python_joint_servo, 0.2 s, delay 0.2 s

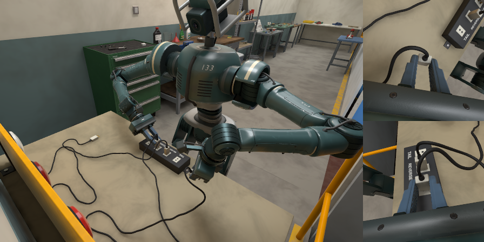R joints 28 63 -59 132 -86 38 -49, 282 -62 75, 0 86 -51, 100 0 1, 21. L joints 83 68 -84 117 -72 77 -19, 375 208 145, -10 -41 -90, -90 -35 26, 21. Torso joints 408. Base. Camera 753 439 611, -67 -52 -53, -63 77 4
right.servo_j([0.481, 1.108, -1.033, 2.312, -1.506, 0.657, -0.853])
right.gripper.move(0.021)
left.servo_j([1.449, 1.182, -1.464, 2.044, -1.249, 1.337, -0.327])
left.gripper.move(0.021)
torso.move(0.408)
base.move(0.000, 0.000, 0.000)

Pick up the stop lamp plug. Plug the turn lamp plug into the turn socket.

right.servo_j([0.458, 1.097, -1.044, 2.282, -1.504, 0.646, -0.895])
right.gripper.move(0.000)
left.servo_j([1.449, 1.181, -1.464, 2.042, -1.248, 1.337, -0.329])
left.gripper.move(0.000)
